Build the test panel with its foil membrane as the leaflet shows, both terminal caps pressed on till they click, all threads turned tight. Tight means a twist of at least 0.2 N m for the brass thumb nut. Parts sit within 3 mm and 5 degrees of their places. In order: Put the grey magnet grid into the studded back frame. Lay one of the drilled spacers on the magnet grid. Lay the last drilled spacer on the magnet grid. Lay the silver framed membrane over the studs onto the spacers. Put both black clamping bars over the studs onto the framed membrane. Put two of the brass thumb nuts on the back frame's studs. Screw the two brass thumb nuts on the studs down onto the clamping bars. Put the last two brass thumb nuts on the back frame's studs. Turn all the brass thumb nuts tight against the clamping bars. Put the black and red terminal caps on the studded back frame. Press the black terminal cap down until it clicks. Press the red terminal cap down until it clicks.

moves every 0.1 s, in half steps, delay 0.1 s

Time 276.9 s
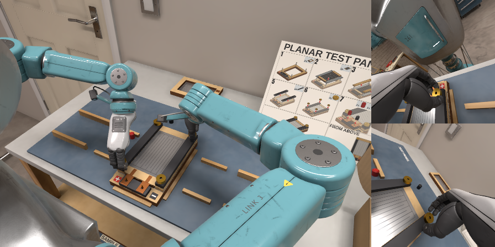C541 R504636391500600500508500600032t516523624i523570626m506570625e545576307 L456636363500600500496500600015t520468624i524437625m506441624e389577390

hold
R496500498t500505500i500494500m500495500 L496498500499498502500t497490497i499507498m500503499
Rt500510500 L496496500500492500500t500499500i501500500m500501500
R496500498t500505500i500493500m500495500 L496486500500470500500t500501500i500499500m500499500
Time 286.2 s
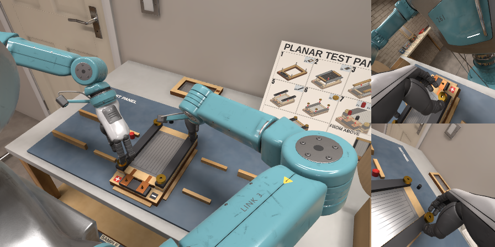C541 R504636390500600500508500600032t515524624i524570625m506570625e545574307 L455628363500600500434500575035t516478624i524429626m506427625e372566390

hold
hold
hold
R499500502t500505500i500495500m501495500
R499500502498500499500t500510500m501490500
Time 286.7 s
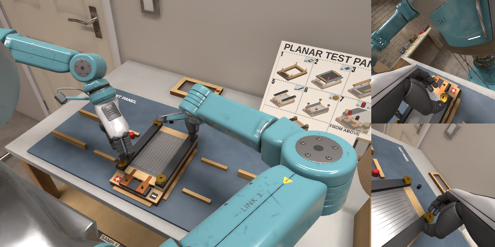C541 R504636390500600500508500600031t515524624i524570625m506570625e545574307 L455627363500600500434500575035t516478624i524428626m506429625e372566390

R497500501498502499500t500506500i500495500m500496500
R500500500500506500500t500500501i500494500m500495500
R500500500500526500500t500497500i500495500m499500500
R500500500500546500500t501508498i499497499m500496499
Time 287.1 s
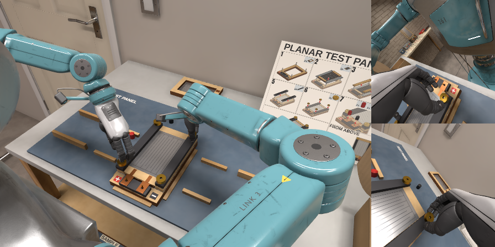C541 R504636390500600500512500599020t515528625i524564626m507563625e544574308 L455627363500600500434500575035t516478624i524428626m506429625e372566390

R498502499500558500500t502516495i498494497m500493497
R501500498500564500500t502515496
R500500500500566500500t502514496i499494498m499492497e461498539
R500500500501562498500t504515496i499493498
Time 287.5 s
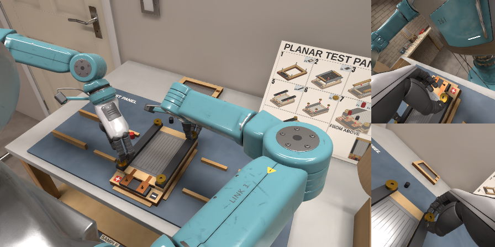C541 R504636390500600500557501582017t512531624i524563625m506562625e538575315 L455627363500600500434500575035t516478624i524428626m506429625e372565390

R500498500501538498500t506517495i498492498m499491496
R497498501500514500500t507519494i498491497
Rt507520493i498490497m500491496
Rt507521493i498488496m500490496
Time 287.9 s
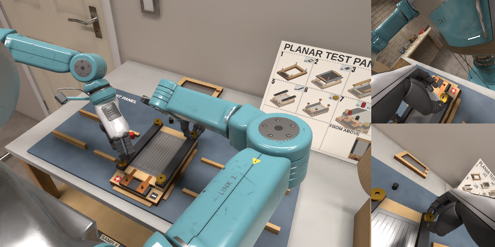C541 R504636390500600500570500571015t511532623i524563625m506561624e535575318 L455627363500600500434500575035t516478624i524428626m506429625e372565390

R497500501500500500500t508521493
Rt504511497i499494498m500495498 L499506502t500498500i500502500
Rt500500499i500501500m499500500 L499520502t500493499i500504499m500503499
Rt500499500m500501500 L500532500t500498500i500502500m500501500
Rt501499500i500502500m500502500 L498536499t499501500i500499500
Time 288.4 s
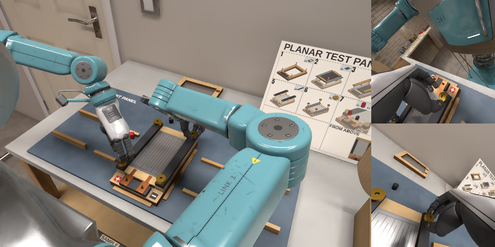C541 R504636390500600500570500571017t511530623i524564625m506562625e534575318 L455629364500600500434500575029t516474624i524431625m506430625e372566390

Rt501498500i500502500m500502500 L498532499
R500500500t501498500i500503500m500502500 L500526500
Rt502495500i500505500m500507500 L500516500
Rt502495501m500507500 L500508500
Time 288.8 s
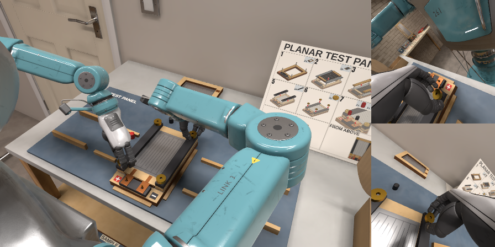C541 R504636390500600500570500571024t512527623i524567625m506566625e534575318 L455636364500600500434500575032t515476624i524429625m506430625e373570391

Rt503496501m500505500
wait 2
Rt501504500i500498500m501498500 Lt500498500i500503500m500502500
Rt501506500i500493500m501492500 L499500497t500493500i500508500m500508500
R502500501500502500500t501506500i500490500m500489500 Lt500497500i500504500m500503500
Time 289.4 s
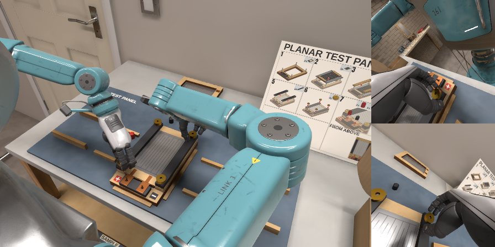C541 R504636390500600500570500571031t514524624i524570625m506570625e535575318 L455636364500600500434500575031t515476624i524430625m506430625e373571391

R502500501500506500500t500505500i500496500m500495500 L500500500500504500500t501491498i500504499m500504499
R500500500500518500500t500499500i499498500m500496500 L499500502500518500500t500499500i500502500m500502500
R498500499500528500500t501513496i498495498m500496498 L500500500500534500500t500503500i500504500m500504500
R497502501500524500500t503526490i498488496m499489495 L500500500500548500500t500495499i500503499m500502499e539510502
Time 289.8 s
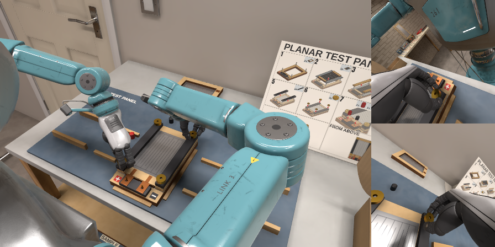C541 R504636390500600500576500565020t515528625i524563625m507562626e532575320 L455636363500600500441500581021t515471624i524436625m506435625e375572391

Rt505535485i498483494m499484492 L500500500500558500500t502481494i499509497m500508496
R500500500 L499500502502564501500t503470489i498514495m500512494
Ri497483494m499483492 L500500500500562500500t502479492i498511496m500509496
Rt508533486 L500498500500540500500t500479492i498511496m500510496
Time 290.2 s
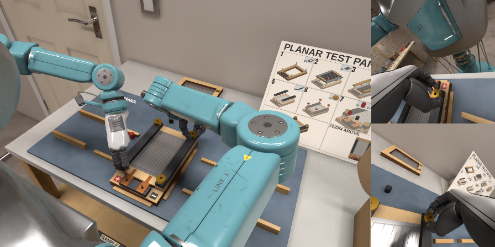C541 R504636390500600500581500559015t512531623i525561625m507561625e531576321 L455636364500600500479500598015t518467623i524437625m506438624e386575391

Ri496484494 Lt498477490i497513495m500511495
Rt509529488i496487495m498487494 L496500498t497474489i497516494m500511495
Ri496486495m498486494 Lt497472488m500512495
Rt509528489i497487495m498487494
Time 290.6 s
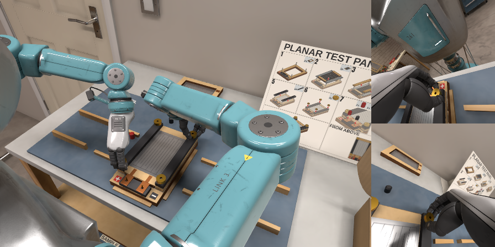C541 R504636390500600500581500559015t512531624i524562625m506561625e531576321 L456636364501600500490500600015t520467623i524437625m506439624e388576391

Rt509527489 L496498498t498485495i499508498m500506498
Rt509526490m499488494 L496498498499498502500t500500499i500499500m500500499
R500500500500516500500 L496492498499482502500t500501500m500499500e482486501
R500500500500542500500 L496480498500456500500t500501500i500498500m500498500e462478503
R497500501500546500500t510527489 L497476501502432501500t500501500i500498500m500498500e436468502
R499500502500528500500 L499482502500414500500t500501500i500497500m500498500e428466499
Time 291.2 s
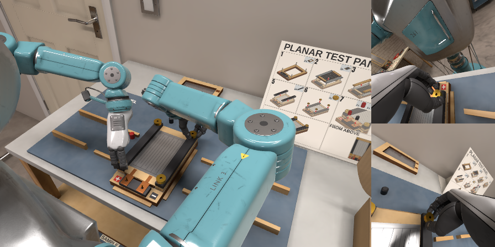C541 R504636390500600500590500544014t511532623i524562625m505559624e527576324 L455633363500600500470500596019t520470623i524435625m505437624e381572391

R499500502 L500492500500408500500t498505500i500497500m501495500e430464495
Rt514527489i497485494 L500502500501406498500t497505501i500497500m501495501e443452490
L500512500501416498500t496505501
L500520500499438497500m500498501
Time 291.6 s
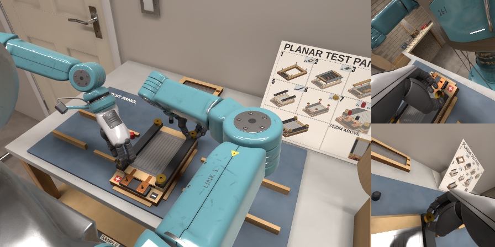C541 R504636390500600500593500538013t510532623i525562625m505559624e526576324 L455633364499600501418499558028t518474624i524431625m506431625e369562389

L501522498496462498500i500499500
Rt515527489i496484494m500490496 L500512500498482499500m500499500
hold
hold
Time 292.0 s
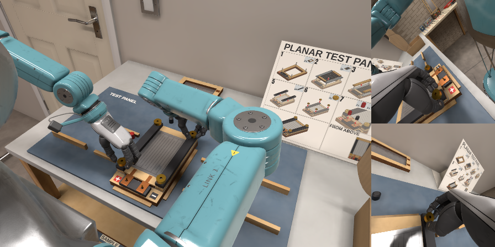C541 R504636390500600500593500538013t510532623i525562625m505559624e526577324 L455636363500600500407500537032t516476624i524430625m506430625e369559389

hold
Rt509515495i497491497m500495498 Lt499495500i500504500m500505500
Rt501501500i500499500m500499500 L498500499t499489500i500510500m500510500
Rt500499500i500501500m500501500 Lt500496499i500501500m500501500
R498500504t501499500i500502500m500501500 L500500500500506500500t501485496i499506499m500506498
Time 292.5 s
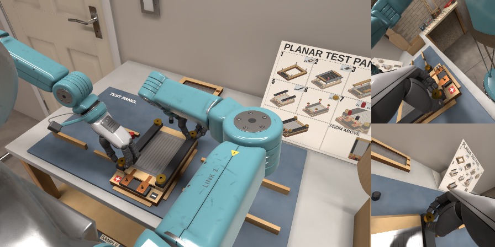C541 R504636390500600500593500538015t509530624i525562625m505559624e526576324 L455636363500600500407500537020t515470625i524435625m506436626e369559389

Rt501499500i500502500m500502500 L500502500500518500500t503474490i498511496m499511494
Rt501498500i500503500m500503500 L500500500500532500500t504468485i498516494m499516492
Rt503493500i500507500m500508500 L500500500499550502500t504469486m500515493
Rt505493500i499505500m501510500 L502500501500564500500i497516495m500515494
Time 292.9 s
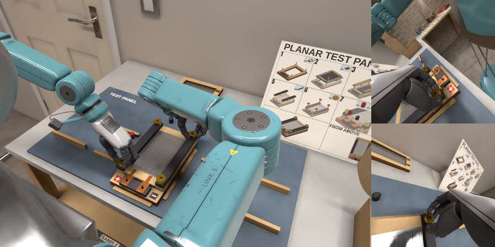C541 R504636390500600500593500537021t509528624i525565625m505563624e526577325 L455636363500600501414500552015t516466623i524436624m505437624e370565390

Rt505496501 L501498498500570500500t501471487e536536507
Ri499501500m501503501 L499498497500566500500t498470486
Rm501500501 L497500497500544500500t495471486i498518493
Lt493471486m501510495
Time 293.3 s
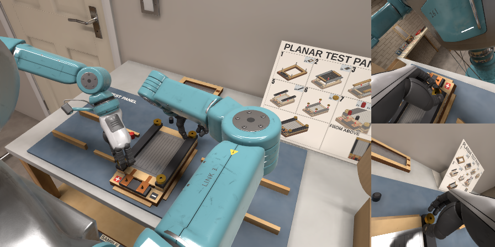C541 R504636391500600500593500537033t515522624i524570625m506572625e526577325 L456636364500600500446500584013t524465623i523435625m505441623e376572391

Rt501501500m500499500
Lt490471487i498517494
hold
Rt500506500i500495500m500494500 L497498497t495485495i499508498m501506498
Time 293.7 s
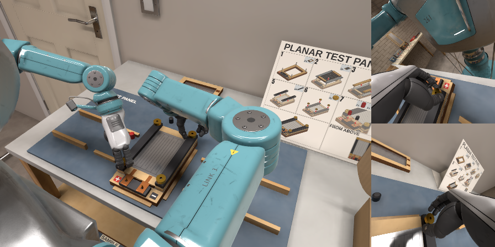C541 R504636390500600500593500537032t515523624i524570625m506571625e526577325 L455636363500600500449500586013t522466623i524437625m505438624e377572391

R497500497t500511500i500489500m500489500 L500498500500498500500t503500500i500499501m499502500
Rt500507498i499497499m500497499 L500492500500482500500t503500499i500498500m499501499
R498500499500502500500t500501500i500499500m500499500 L500482500500458500500t502501499i500497500m499500499e471468496
R498500499500512500500t500508498i499495499m500495498 L498478499500454500500t501501499i500497499m500500499e468462494
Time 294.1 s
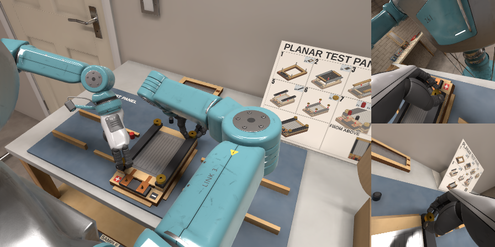C541 R504636390500600500593500537020t515529625i524564626m506564626e526577324 L455635363500600500445500583017t523468624i524436625m505437625e375571391

R498498499500524500500t502519494i499488497m500489496 L498488499500474500500t500502500i500496500m500499500e482480496
R500500500500540500500t503529488i497483494m499484493 L500504500500484500500t497507501i500495500m501495500
R500500500500552500500m499486494 L500520500500476500500t494507501i500497501m501494501
R500500500500560500500i497484494e449504526 L500522500500474500500t494506501m501495501
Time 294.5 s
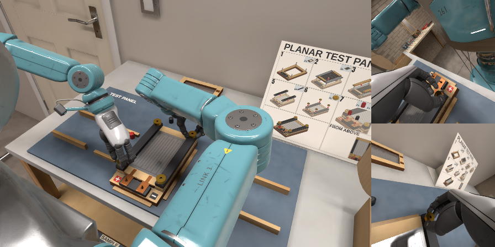C541 R503636390500600500598500522016t514532624i525563625m506562625e522578327 L455633363500600500427500568022t523470623i524431625m505435624e371566390

R498500499498564499500t507527489 Lt495503501m501497501
R498500499498550499500t509527489
R498500499500526500500 Lt498501500
hold
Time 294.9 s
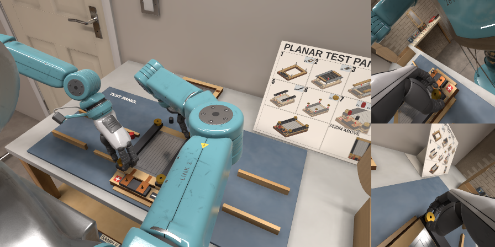C541 R504636390500600499598500479014t509533623i525562625m506563625e511580332 L455636363500600500420500559031t516476625i524430626m506430625e370566390

Rt513527489m499485493
hold
Rt517526489
Ri497488496m500487494
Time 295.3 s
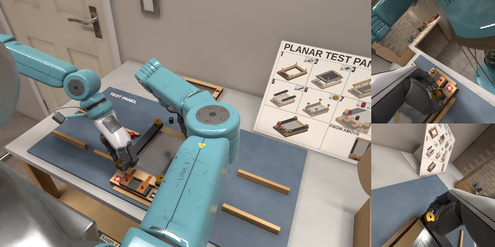C541 R503636390500600500597500478013t511534623i525562625m505560624e511580332 L455636363500600500420500560032t516477624i524430626m506430625e370566390

Ri496487496m500491496
Rt514526489i496485495m500494498
Rm500495498
Ri496483494m500496498
Rm500497499
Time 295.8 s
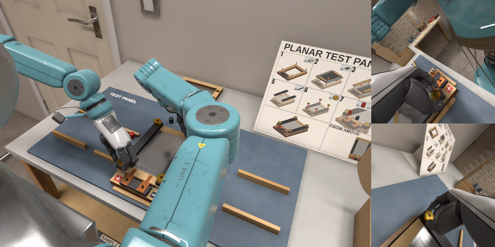C541 R503636390500600499598500478012t514534623i526565626m506558624e511580332 L455636363500600500420500560032t516477624i524430626m506430625e370566390

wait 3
Rt510485500i501509500m501508499
Rt511483500i500508499
Rt511482500m502508499
Rt509490499i501505500m501507498
Rt504499501i499501501m500509501
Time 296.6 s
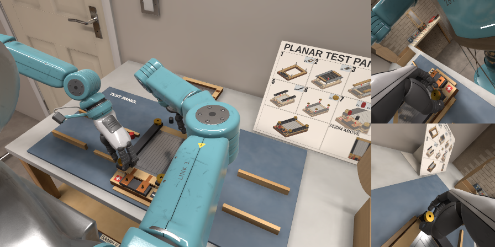C541 R503636390500600500597500478037t526518623i526573625m507566622e511580332 L455636363500600500420500560032t516477624i524430626m506430625e370566390

Rt500503501i497499501m498505503
Ri496498500m497501503
hold
Ri498500500
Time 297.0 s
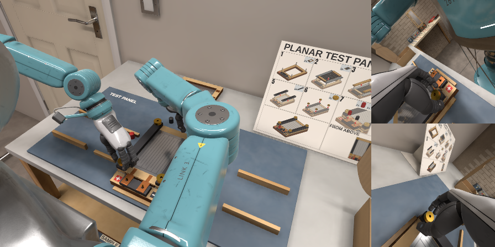C541 R503636390500600500597500478039t528519624i523573626m505573625e511580332 L455636363500600500420500560032t516477624i524430626m506430625e370566390

hold
hold
R502500505500494500500
R504500511500482500500e508488497
R503498508500454500500
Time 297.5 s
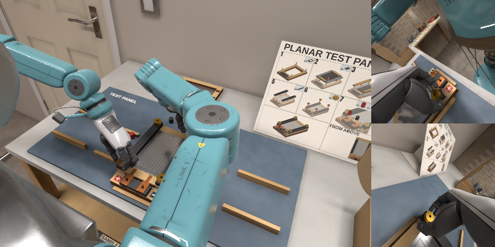C541 R503636390500600500598500479038t527519624i521573626m504571625e511580332 L455636363500600500420500560032t516477624i524430626m506430625e370566390

R501498503500426500500
R501500498500412500500
R499500497500416500500e571480459
R498500499500446500500
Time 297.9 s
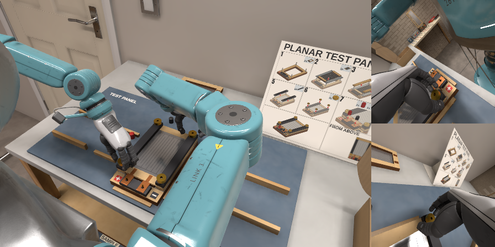C541 R504636391500600499595500532038t527519624i521573626m504571625e525575325 L455636363500600500420500560032t516477624i524430626m506430625e370566390

hold
hold
hold
hold
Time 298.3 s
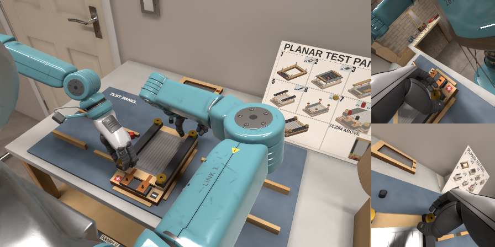C541 R504636391500600499588500547038t527519624i521573626m504571625e527574324 L455636363500600500420500560032t516477624i524430626m506430625e370566390

Rt493515501i500490501m500490502
Rt494523498i500481495m500483494
Rt496524497i500481494m500482492
Rt500523495i499481493m501482491
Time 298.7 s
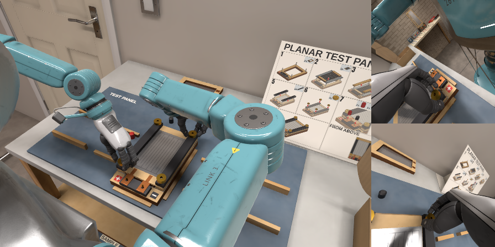C541 R504636391500600500589500547015t522532625i522561625m504562624e527574324 L455636363500600500420500560032t516477624i524430626m506430625e370566390

Rt499530490i499482492m501483490
R497498497500498500500t496533486i498482491m501483490
Rt491533484i498483491m501483490
R497496497t490528485i498484491m502484490
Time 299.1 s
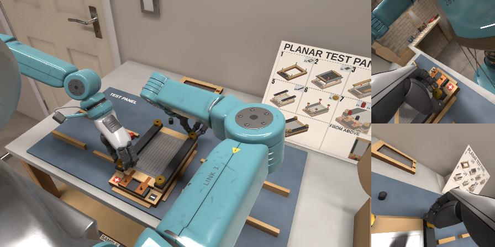C541 R504636392500600500588500547000t526544623i520552621m503558621e527575324 L455636363500600500420500560032t516477624i524430626m506430625e370566390

Rt490528485i500486493
Ri499489495
Rt491528485
hold
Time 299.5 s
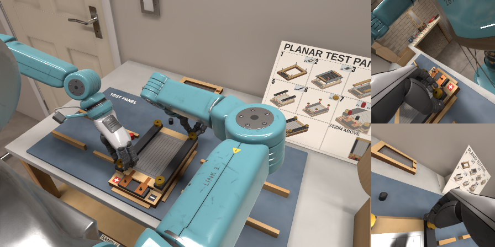C541 R504636392500600500588500548000t525544623i520552621m505557621e527575324 L455636363500600500420500560032t516477624i524430626m506430625e370566390

Rt493528485
Ri500489495
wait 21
R497492497t492516491i500504502m501497501 L498494499
R497484497t490483501i501515504m501510506 L498486499
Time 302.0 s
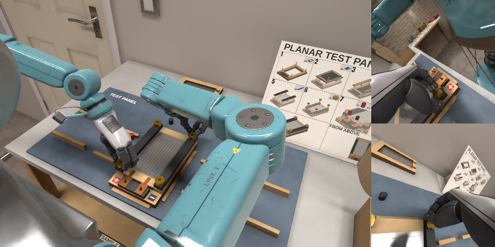C541 R504636392500600500588500548000t525544623i522552622m505557621e527575324 L455636363500600500420500560032t516477624i524430626m506430625e370566390

R497476497t490476501i501517503m502517505 L499478497
R499472497t491472503m502517503 L501474498
R500474496t492478502m500506500 L501474498
R501476498t498494501m499499499 L500476500
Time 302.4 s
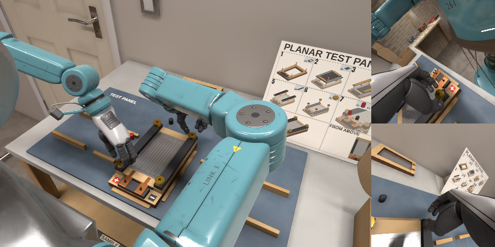C541 R504632391500600500588500547034t515524624i523571625m507574627e527572323 L455631363500600500420500560032t516477624i524430626m506430625e369564390

R500486500t500501500m499496499 L499486502
hold
Ri500499500 L500500500
Rt501502500
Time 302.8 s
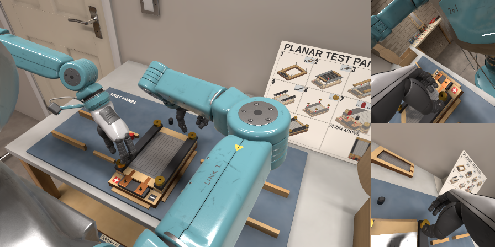C541 R504629391500600500588500547033t515523624i524571626m506570626e528571323 L455629363500600500420500560032t516477624i524430626m506430625e369563389

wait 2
R497496497500494500500
R494492489500484500500
R488490477500468500500
R485494465500452500500e545484463 L500498500500498500500
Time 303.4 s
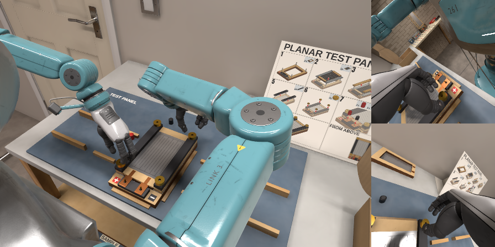C541 R503628390500600500586500552032t515523624i523571626m506570626e529571322 L455629363500600500420500560032t516477624i524430626m506430625e369563389

R480496456500438500500e554484452 L503496503500492500500
R477498453499432502500e557494446 L506492511500484500500
R475500452499430502500e553498445 L513492521500468500500e499468493
R478500451499430502500e550498441 L517494531500450500500
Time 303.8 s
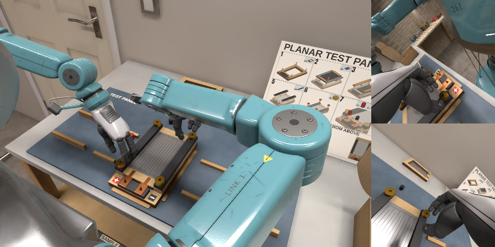C541 R498627381500600500552500585032t515523624i524571626m506570626e542568310 L456628365500600500415500553032t516477624i524430626m506430625e368560389

R478498451500428500500e546500442 L520496539500438500500
R476500450500428500500e540502444 L522498543500432500500e516452488
R477502453499430502500e534502447 L524500544500430500500e518468493
R477500453499430502500e528500451 L524500544500428500500e523484497
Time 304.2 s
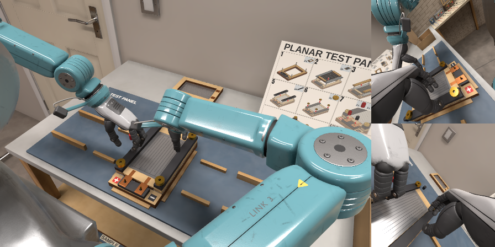C541 R493627370501600500503500600032t515523624i524571626m506570626e550568299 L460627373500600500401500511032t516477624i524430626m506430625e371550386

R478500451500430500500e521498457 L523498546500428500500
R478500451500430500500 L525498546500428500500
R477500453498430499500 L525498546501428498500
R477500453498428499500 L523500546503428499500
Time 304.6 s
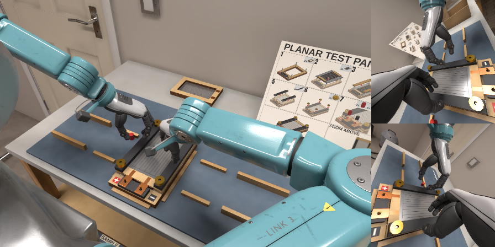C541 R489627360500600500455500589032t515523624i524571626m506570626e554568291 L465627382499600500408499461032t516477624i524430626m506430625e378551387

R477500453500430500500 L523500546500428500500e555502498
R478504455499434502500 L524500544500428500500e564496494
R483512464499446502500 L524500544500428500500e569502492
R487520475500460500500 L524500544501428498500e571502488
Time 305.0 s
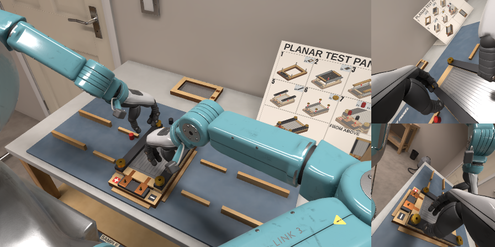C541 R484628351500600500418500558032t515523624i524571626m506570626e555570289 L470627392500600500440500420032t516477624i524430626m506430625e390551386

R493528486498478499500 L523502546503430499500
R499532493498492499500 L522502543502434501500
R501530498 L518510532500446500500
R500522500 L512520523500462500500
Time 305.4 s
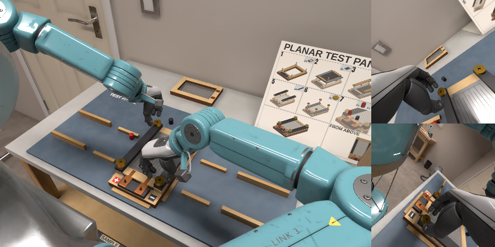C541 R483634348500600500411500546032t515523624i524571626m506570626e555574290 L475628401500600500484500401032t516477624i524430626m506430625e404554383

R500512500 L505528513500480500500
R500506500 L502532505502492501500
L502530501e504530506
L500522500e501528507
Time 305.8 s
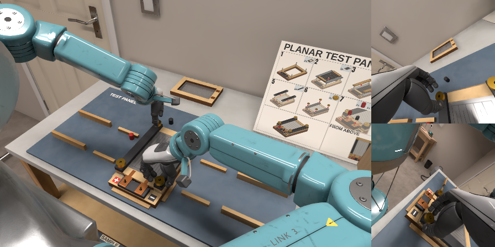C541 R483636348500600500411500546032t515523624i524571626m506570626e555575290 L476633403499600500498500400032t516477624i524430626m506430625e407559383

L499512502e498518505
L500506500e499506502
hold
hold
